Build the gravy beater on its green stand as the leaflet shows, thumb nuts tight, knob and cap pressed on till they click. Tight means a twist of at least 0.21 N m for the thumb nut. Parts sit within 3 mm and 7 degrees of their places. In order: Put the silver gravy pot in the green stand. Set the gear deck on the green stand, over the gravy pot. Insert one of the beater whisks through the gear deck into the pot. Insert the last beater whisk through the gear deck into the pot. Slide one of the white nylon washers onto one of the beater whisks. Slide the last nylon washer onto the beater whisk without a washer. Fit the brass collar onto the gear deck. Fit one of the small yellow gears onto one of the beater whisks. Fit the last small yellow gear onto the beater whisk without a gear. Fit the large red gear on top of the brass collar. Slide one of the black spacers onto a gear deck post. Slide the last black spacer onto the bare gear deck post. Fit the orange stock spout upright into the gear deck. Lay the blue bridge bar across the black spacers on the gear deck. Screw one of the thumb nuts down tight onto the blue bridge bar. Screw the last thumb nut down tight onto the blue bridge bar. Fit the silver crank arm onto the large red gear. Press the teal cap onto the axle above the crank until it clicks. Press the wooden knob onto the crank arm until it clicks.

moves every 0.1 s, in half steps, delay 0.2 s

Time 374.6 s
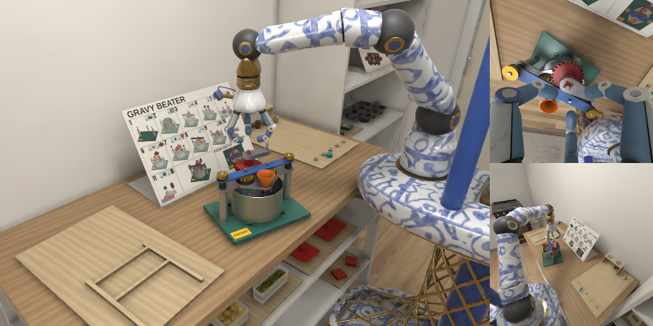C529 R505606484503600503582496557044t500470632i526515632m474515632e584535470

R539530590
R541536589500496500500e511484521
R544540583
R551542579500496500500
R557540574500496500500
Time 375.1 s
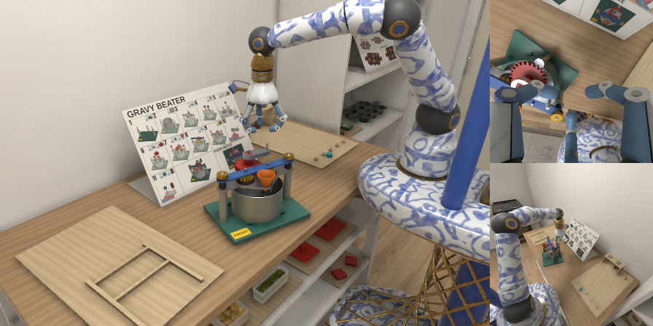C529 R515611506502600502580497560045t500470632i527515632m474515632e589529477

R562540571500496500500
R566540565500496500500
R569542563
R573542561501496502500
R574542558
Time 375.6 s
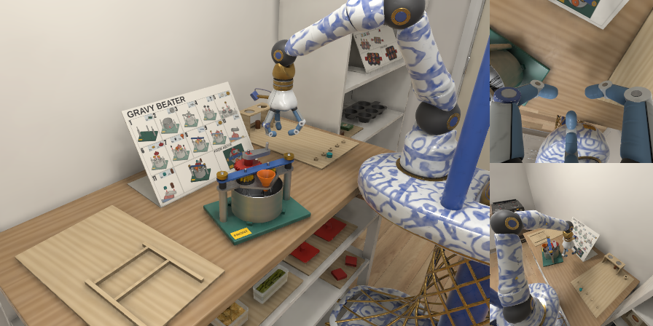C529 R533623526501600501578498563045t500470632i527515632m474515632e593524485

R576542555500496500500
R575540553
R578542554502496499500
R578542554502496499500
R577542552500496500500
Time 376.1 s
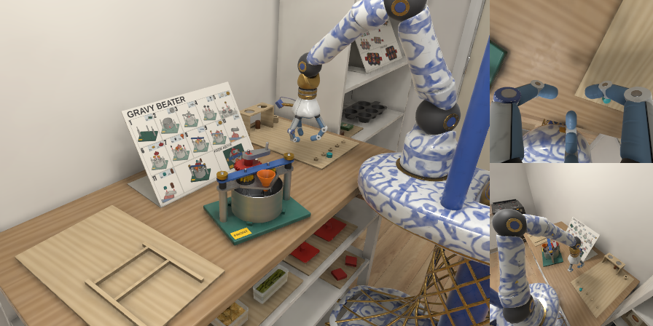C529 R554635541500600500576500565045t500470632i527515632m474515632e597521494

R576542550
R573542548500498500500
R566540544500496500500
R546534532
R527526517
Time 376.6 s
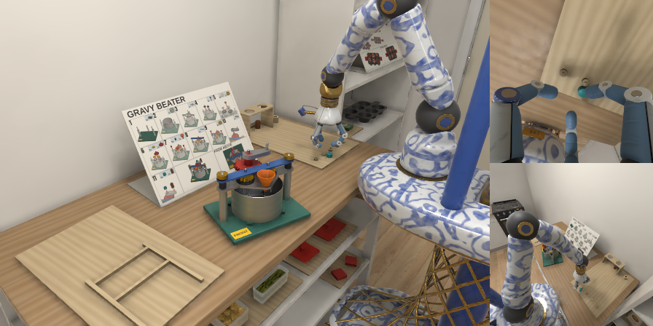C529 R575647555500600500574500568045t500470632i527515632m474515632e597521506

R513514507
R504504503
hold
R500500500
R500500500
hold
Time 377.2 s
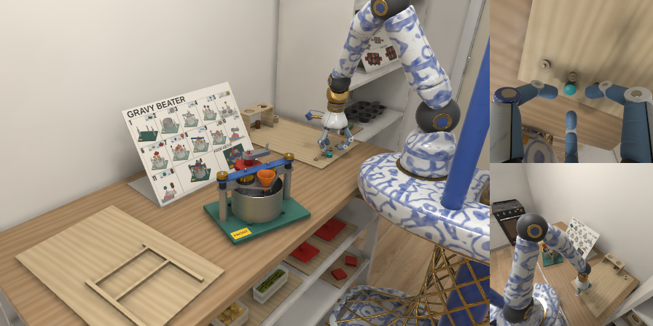C529 R580652558500600500573500568045t500470632i527515632m474515632e595523512

hold
R497518499t500503500i496498500m504498500
R496534497
R497536499t500504500i496498500
R500530500i498499499m502499499
R500518500i499499500m501499500
Ri497498499m503498499
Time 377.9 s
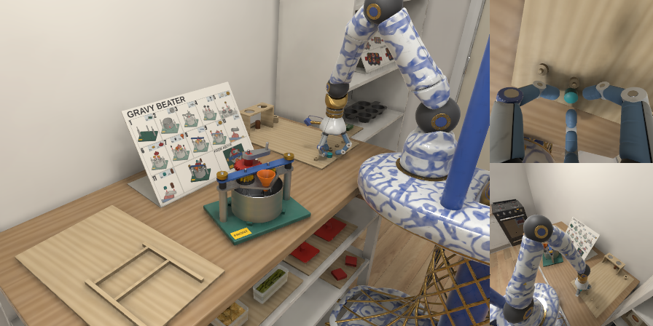C529 R580658558500600500573500568037t500473632i523513632m477513632e591526515

Rt500504498i493496497m507496497
Rt500500501i500500501m500500501
Rt500501501i500500501m500500501
Rt500503501i498499502m502499502
Rt500505500
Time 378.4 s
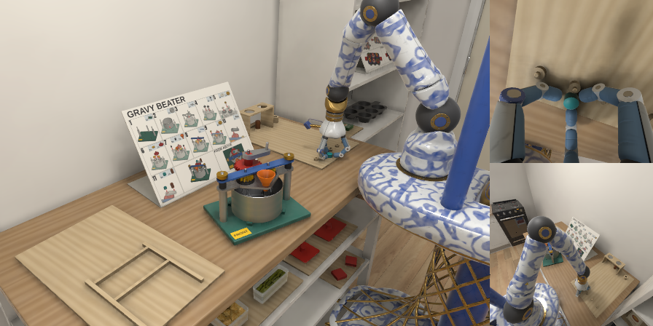C529 R580660558500600500573500568030t500476632i519511632m481511632e590527517

Rt500505500i496498500m504498500
Rt500504500i496497500m505497500
Rt500504500i496497500
Rt500504500i498499500m502499500
Rt500503497i494497495m506497495
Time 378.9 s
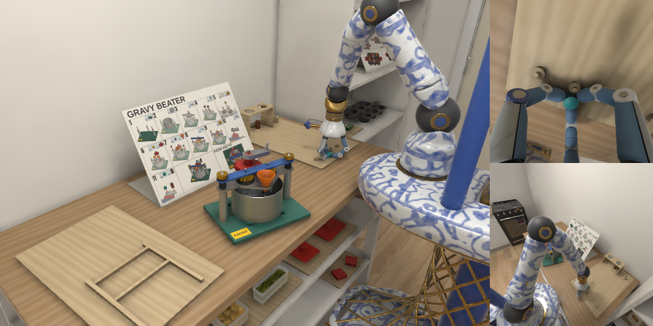C529 R580660558500600500573500568020t500482633i515509633m485509633e590527517

Rt500508494i487493490m513493490
Rt500511491i483490485m517490485
Rt500511493i484491488m516491488
hold
hold
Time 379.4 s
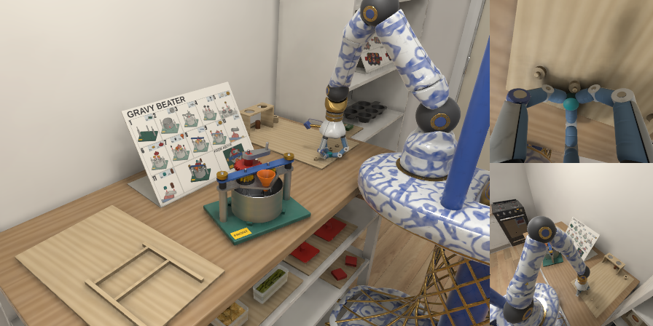C529 R580660558500600500573500568016t500484631i514508631m486508631e590527517

R500480500
R496462497500498500500
R479456491500494500500e511484460
R455456483500488500500
R431458473500482500500
R419458466500478500500
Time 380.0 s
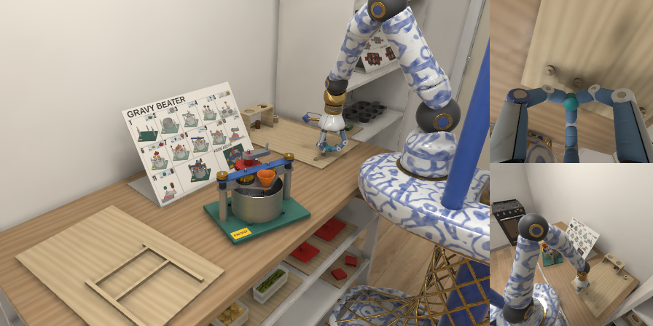C529 R576652557500600500571500571016t500484631i514508631m486508632e593524512

R412460463499474498500
R411462464499474498500
R411464464500476500500
R412462463499476503500
R414462462499476503500
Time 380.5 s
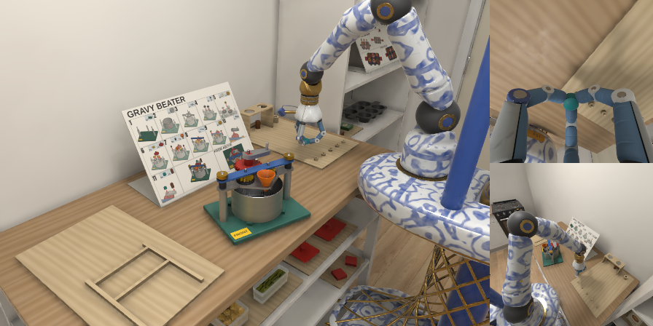C529 R553641548501600500553499585016t500484631i514508631m486508632e592524501

R413462460500474500500
R415462455500474500500
R419462450498474501500
R425462444498474501500
R431460437499472503500
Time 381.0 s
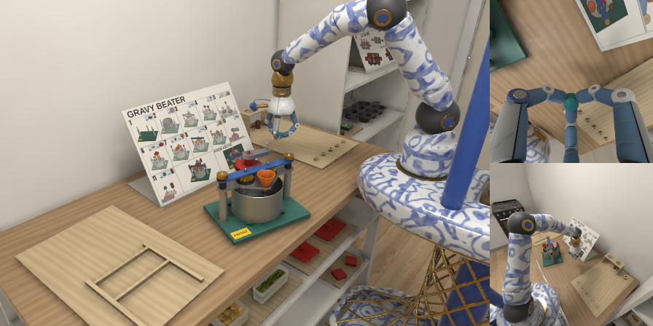C529 R529630536501600500531499595016t500484631i514508631m486508632e587527496

R438460429501472502500
R445460423500472500500
R460464415498472501500e496506471
R474466412498474501500
R483466407500474500500
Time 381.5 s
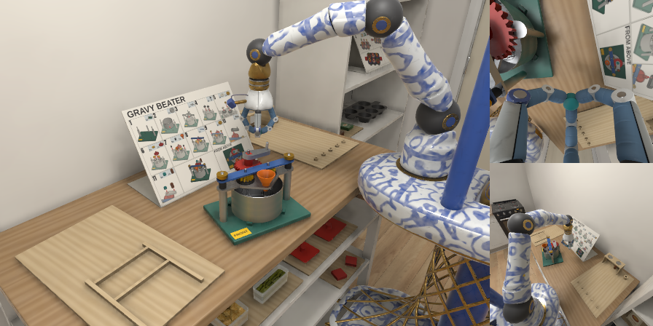C529 R511619517500600500504500600016t500484631i514508631m486508632e584530490

R489468406500476500500
R491472405498476501500
R494478415498478501500i484492488
R495492439500484500500
R496502463500492500500
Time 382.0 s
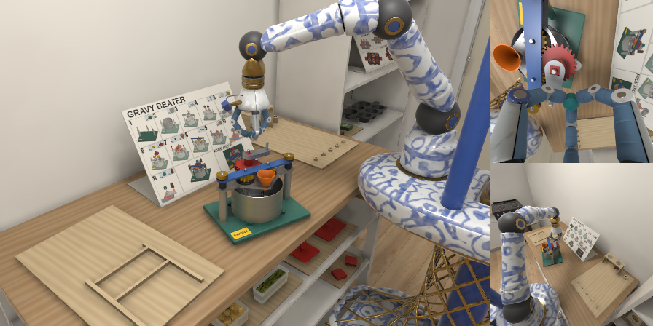C529 R507611491500600500480500598016t500484631i514508631m486508632e586530482

R498504483497496499500
hold
R502500499
R502500499
hold
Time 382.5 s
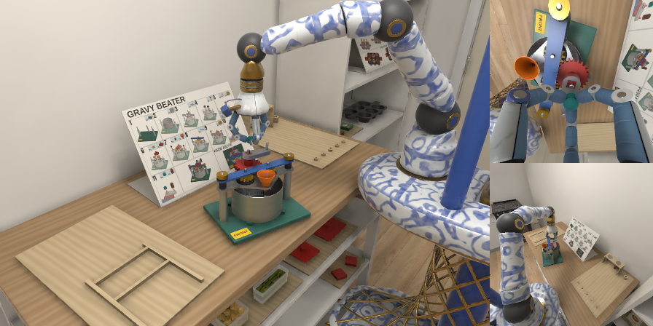C529 R506611484500600500474500597016t500484631i514508631m486508632e586530479

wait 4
R496506497501500502500
R494512497499500503500
R493514495
R493516495
R495512498499500503500
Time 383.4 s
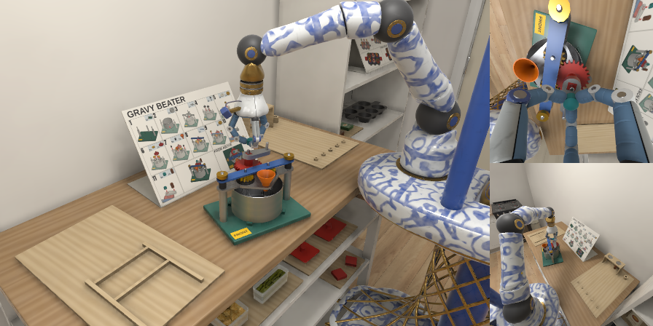C529 R505612483499600499474500597016t500484631i514508631m486508632e585531479

R498508501
R501506502
R500506500i484493488m516490487
R500506500
R500506500
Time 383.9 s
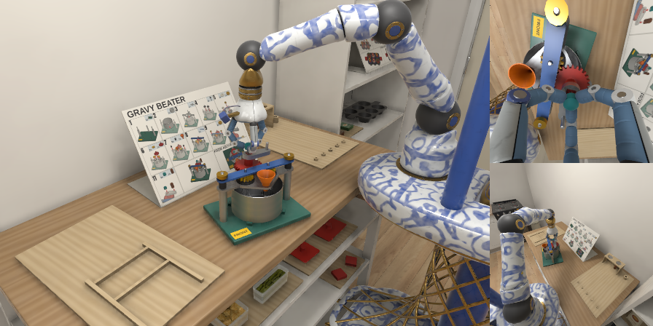C529 R504615483498600499474501597016t500484631i514508631m486508632e584532479

R500506500
R500506500
hold
hold
hold
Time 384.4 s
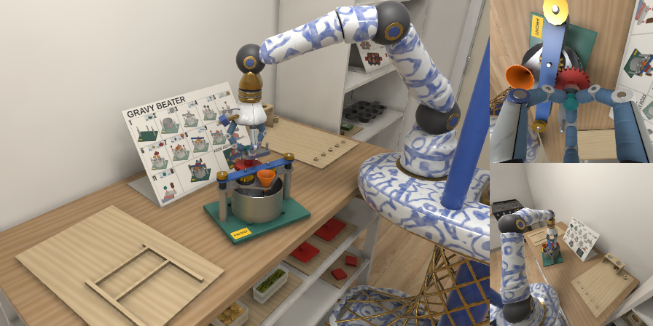C529 R504617482498600499474501597016t500484631i514508631m486508632e584532479

R500506500
R500512500
R500512500
R501514502
hold
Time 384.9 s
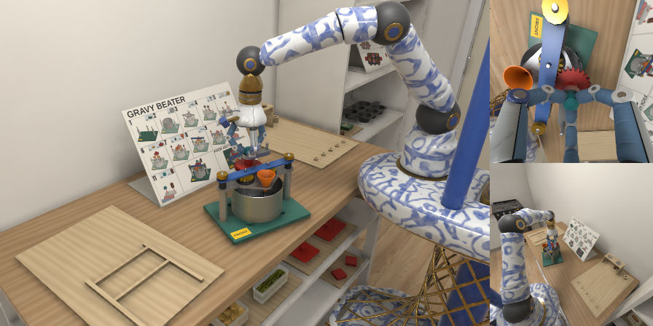C529 R504618482498600499474501597016t500484631i514508631m486508631e584532479

R500512500
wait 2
R500504500
R501496502
R501494502
hold
R500494500500500500500
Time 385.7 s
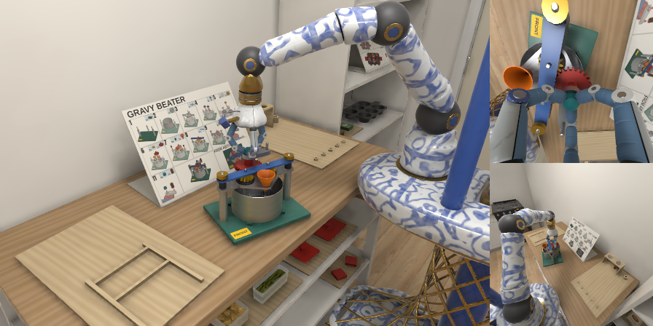C529 R504618482498600499474501597016t500483631i514508631m486508631e584532479

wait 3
R501496502t500505497i491497495m509495494
Rt500500499i499500500m501500500
Rt500499500i501500500m499500500
R500494500t500498500i501501500m499501500
R500484500i502501499m499501499
R501474502t500498499i502501499m498501499
R503472501t500496500i504502500m496502499
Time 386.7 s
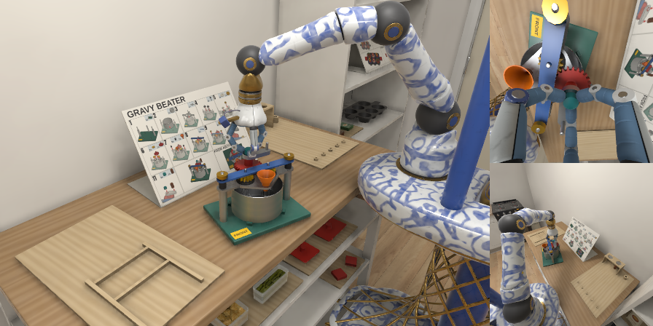C529 R504618482498600499474501597020t500481632i515508632m484509633e584532479

R502478499
R500488500t500498501i503502501m498502501
Rm499501501
hold
hold
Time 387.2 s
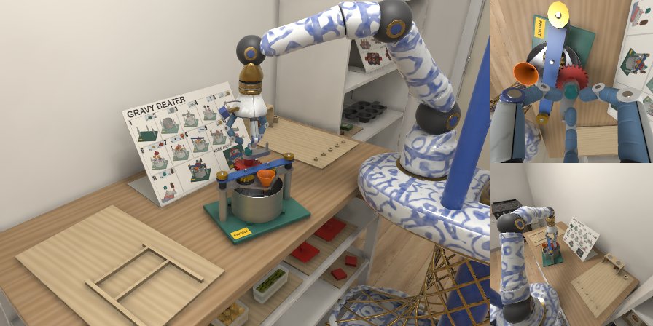C529 R504612482498600499474501597029t500477632i519511632m481511632e585531479

R504476503500498500500t500495500i505503500m495503500
R510456511500494500500t500490501i509506502m491505502
R531462538500482500500t500488507i513508509m487508509
R552482563502472499500t500484513i514508513m486508513
R563502576502466499500t500483512i513508510m484509511
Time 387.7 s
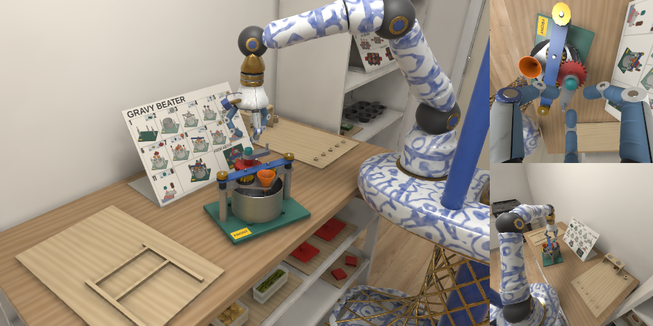C529 R506606485498600499470501595044t500470633i526515634m474515634e587529481

R565520576502462499500t500483506i515509505m485509505
R562530578502462499500t500484501i516509502m485509501e537478528
R558532580502462499500t500483499i517509501m485509500e529484525
R556534584501462497500t500481500i516509500m484509500
R550536587502462499500t500480500i516509500m484509500
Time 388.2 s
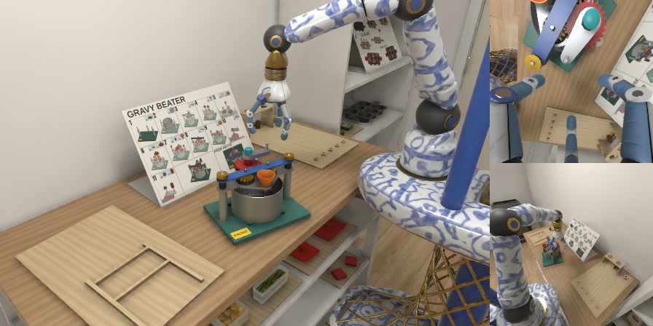C529 R523610505498600499439500580098t500444647i550529647m450529647e599520490

R542536588502464499500t500484500i514508500m486508500
R539534590502464499500
R538534593502462499500t500496500
R533534593502462499500t500499500
R530536595502464499500
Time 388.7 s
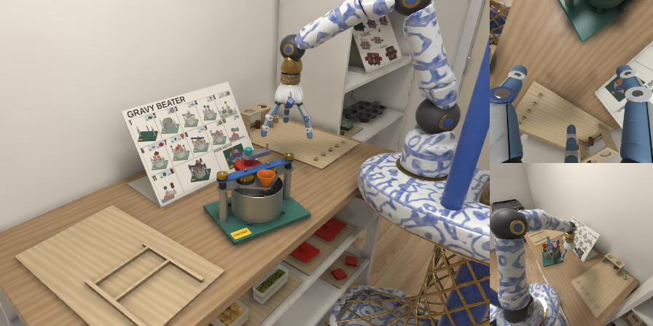C529 R536620530499600499415500553142t500418647i571541647m429541647e602518499

R528536596502464499500
R525534595503464501500
R525534595503462501500
R524534596503462501500
R522534597502464499500
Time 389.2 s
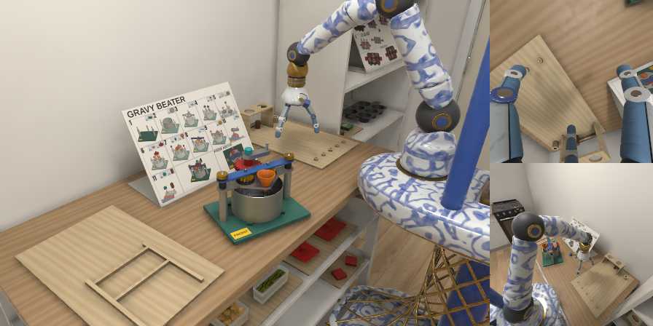C529 R545630556499600499402500519142t500418647i571541647m429541647e597522510

R522534597504464498500
R521536595503464501500e481534558
R521536595503464501500
R521538595503464501500
R520536589503466501500
